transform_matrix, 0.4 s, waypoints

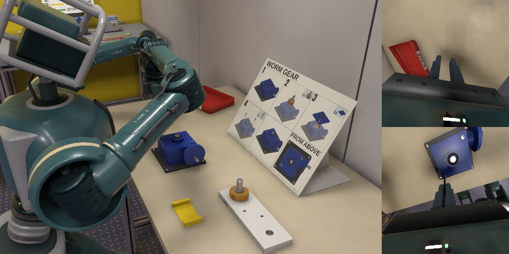R 339 200 151, 0 0 -100, -12 -99 0, 4. L 435 411 131, 29 1 -96, -94 17 -28, 22. Base. Camera 29 -831 666, 33 82 -47, 92 -38 -2
right matrix: 0.993 -0.122 -0.001 0.339 -0.122 -0.993 -0.004 0.200 0.000 0.004 -1.000 0.151; gripper: 0.004
left matrix: -0.165 -0.943 0.288 0.435 -0.985 0.174 0.007 0.411 -0.057 -0.282 -0.958 0.131; gripper: 0.022
base: 0.000 0.000 0.000

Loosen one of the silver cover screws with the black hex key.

right matrix: 0.650 0.760 0.003 0.342 0.760 -0.650 -0.004 0.196 -0.001 0.004 -1.000 0.148; gripper: 0.000
left matrix: -0.165 -0.944 0.287 0.436 -0.985 0.174 0.008 0.411 -0.057 -0.281 -0.958 0.131
